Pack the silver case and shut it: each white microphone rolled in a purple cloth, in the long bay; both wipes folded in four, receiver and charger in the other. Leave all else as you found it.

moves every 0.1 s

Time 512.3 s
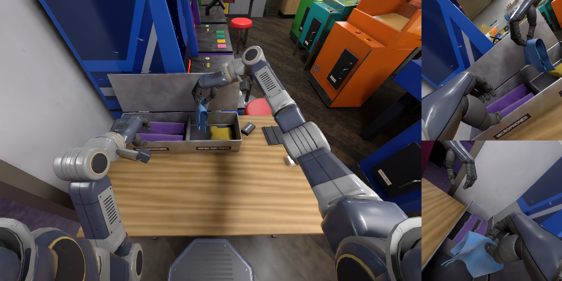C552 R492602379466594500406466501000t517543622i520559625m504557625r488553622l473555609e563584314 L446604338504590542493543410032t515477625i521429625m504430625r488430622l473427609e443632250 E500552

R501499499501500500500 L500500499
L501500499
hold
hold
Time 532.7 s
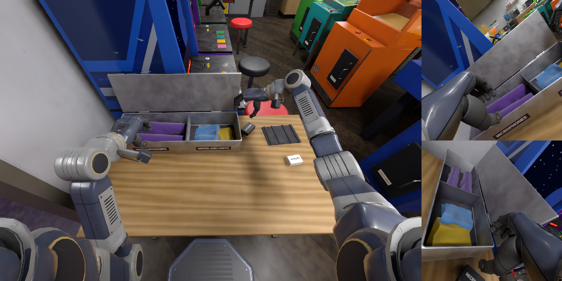C552 R540621388483598509415481549060t515509624i521584625m504584625r488585621l472587609e586596300 L447604338504591542492542410032t515477625i521429625m504430625r488430622l473427609e443632250 E500552

R528508508499510498500
R523510507499510498500
R517512506499510498500
R508516504499507498500
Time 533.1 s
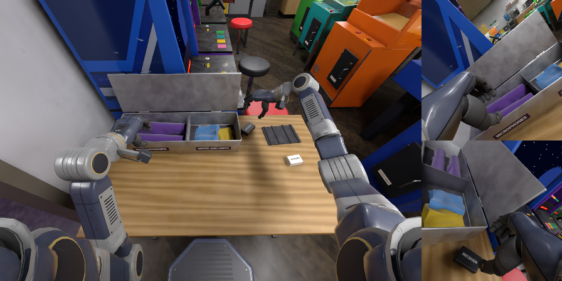C552 R551626391487599510423484562060t515509624i521584625m504584625r488585621l472587609e588597298 L447604338504591542492542410032t515477625i521429625m504430625r488430622l473427609e443632250 E500552

R503520502499505498500
R500522501499503498500
R500522501499502498500
R499518500500502499500
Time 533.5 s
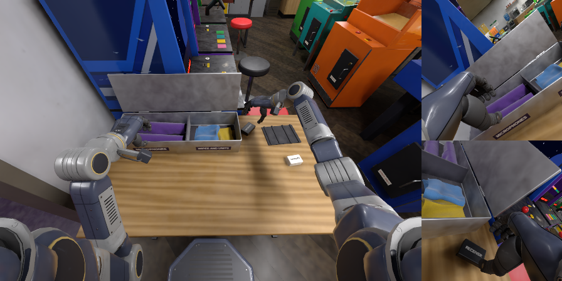C552 R552636392490599508426487566060t515509624i521584625m504584625r488585621l472587609e586600298 L447604338504591542492542410032t515477625i521429625m504430625r488430622l473427609e443632250 E500552

R500512499500502499500
R500506499
hold
hold
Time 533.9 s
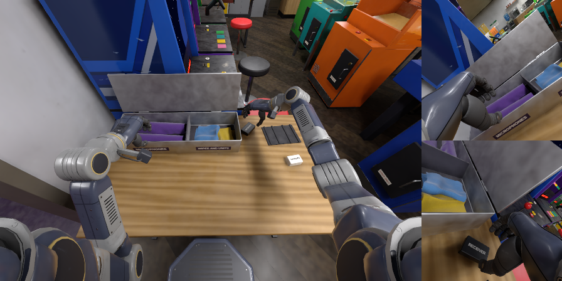C552 R552639393491599508427488567060t515509624i521584625m504584625r488585621l472587609e585601297 L447604338504591542492542410032t515477625i521429625m504430625r488430622l473427609e443632250 E500552

hold
hold
hold
R499498499
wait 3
R498503498e502498501
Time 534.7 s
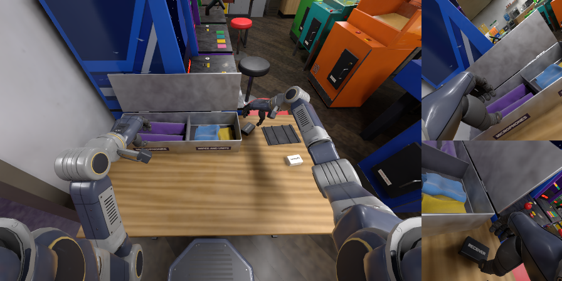C552 R552639393491599508427488567060t515509624i521584625m504584625r488585621l472587609e585601297 L447604338504591542492542410032t515477625i521429625m504430625r488430622l473427609e443632250 E500552

R498507498
R498510499499500499500
R497513499
R496515499499500498500
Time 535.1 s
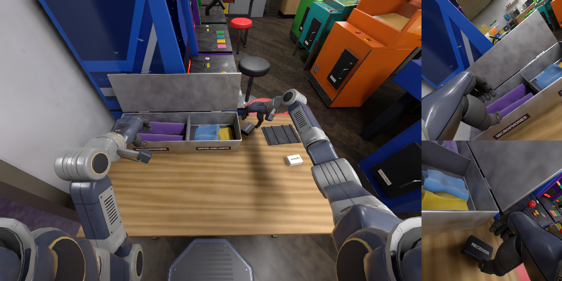C552 R551644393492599507427489567060t515509624i521584625m504584625r488585621l472587609e585601297 L447604338504591542492542410032t515477625i521429625m504430625r488430622l473427609e443632250 E500552

R497516498499501498500
R498515499
R499514499
R499513499500500500500
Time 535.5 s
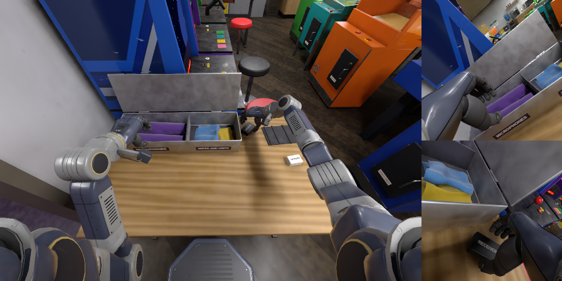C552 R550651392494600506427491568060t515509624i521584625m504584625r488585621l472587609e583603297 L447604338504591542492542410032t515477625i521429625m504430625r488430622l473427609e443632250 E500552

R499512499
R499509499
R500505499
R500502499
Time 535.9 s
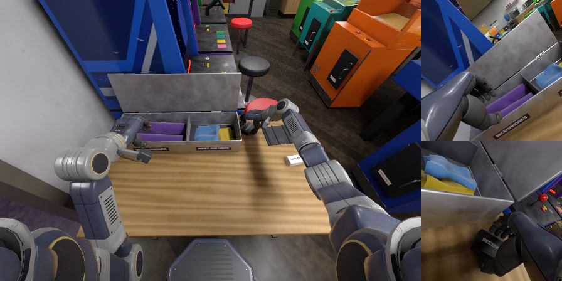C552 R550655392494600506427491568060t515509624i521584625m504584625r488585621l472587609e581603297 L447604338504591542492542410032t515477625i521429625m504430625r488430622l473427609e444632250 E500552

hold
hold
hold
Rt500506500i500495500m500495500r500495500l500495500
hold
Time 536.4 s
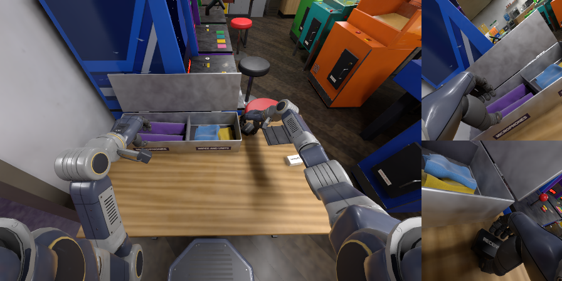C552 R550656392494600506427491568055t515512624i521582625m504582625r488582621l472583609e581603297 L447604338504591542492542410032t515477625i521429625m504430625r488430622l473427609e443632250 E500552

Rt500506500i500495500m500495500r500495500l500496500
Rt500504500i500495500m500495500r500495500l500496500
Rt500504500i500495500m500495500r500495500l500496500
Ri500495500m500495500r500495500l500496500
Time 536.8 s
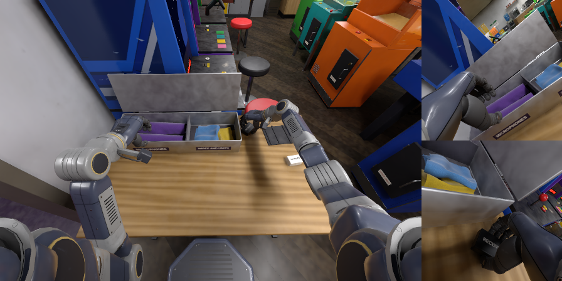C552 R550655392494600506427491568044t515517624i521576625m504576625r488576621l472578609e581603297 L447604338504591542492542410032t515477625i521429625m504430625r488430622l473427609e443632250 E500552

Rt500499500i500495500m500495500r500495500l500496500
Ri500498500m499500500r500501500l500496500
Rt500506500r500500501l500495500
Rt500513498i500498499m500500499r500499500
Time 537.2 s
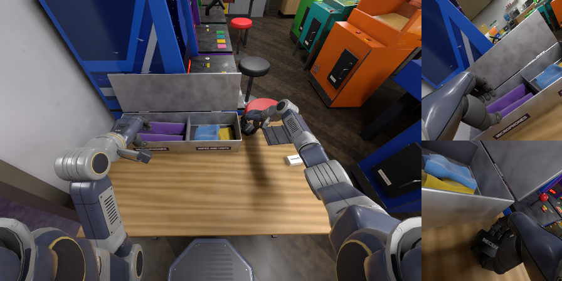C552 R550655392494600506427491568043t515517625i521574625m503575625r487575622l472573609e581603297 L447604338504591542492542410032t515477625i521429625m504430625r488430622l473427609e443632250 E500552

Rt501517497i500494499m501497499
Rt500514498r500497499
Rt500513498i500491499m500494499l500499500
hold
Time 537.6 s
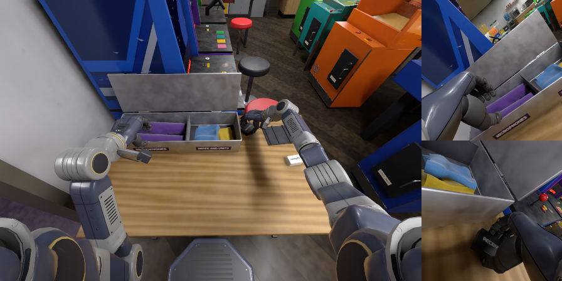C552 R550655392494600506427491568041t516519624i521574625m504574625r487575622l472571609e581603297 L447604338504591542492542410032t515477625i521429625m504430625r488430622l473427609e444632250 E500552

Rm500495499
Rt500514497
hold
R500495499
R501488499
R501479499
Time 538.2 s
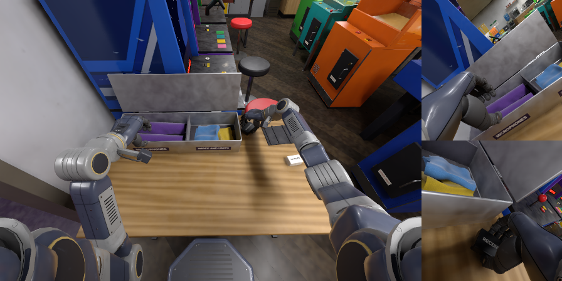C552 R550653392494600506427491568041t516518624i521574625m504574625r487574622l472571609e582603297 L447604338504591542492542410032t515477625i521429625m504430625r488430622l473427609e443632250 E500552

R501471499
R500465498500501501500
R499462497501502502500
R498461495502503502500e511495497
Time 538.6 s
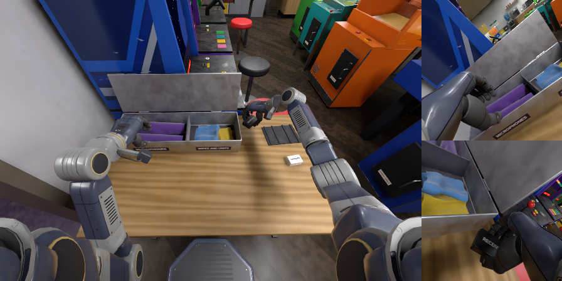C552 R550639392492599507428490569041t516518624i521574625m504574625r487574621l472571609e585601297 L447604338504591542492542410032t515477625i521429625m504430625r488430622l473427609e443632250 E500552

R495462493503504502500e511497496
R493468491502505502500e508500495
R490478491502507502500
R485486491502509502500
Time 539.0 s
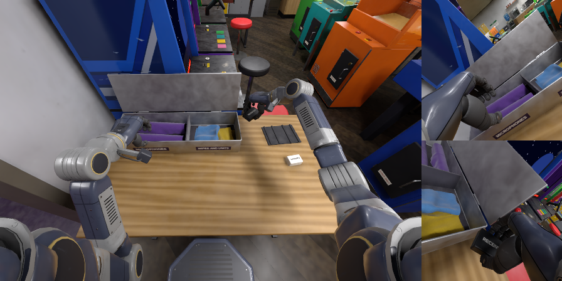C552 R547626389490599512435485574041t516518624i521574625m504574625r487574621l472571609e589601294 L447604338504591542492542410032t515477625i521429625m504430625r488430622l473427609e443632250 E500552

R478490490501510501500
R470492489500511501500
R464494488500512501500
R461495488501513500500
